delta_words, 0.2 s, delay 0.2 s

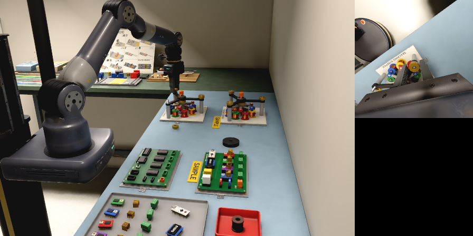R -25 446 1492, 0 100 0, 46 0 89, 34. Base. Camera 540, -1 37 93, 100 3 0

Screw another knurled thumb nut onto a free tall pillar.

R up 1 ccw 52 close 34 B500500500
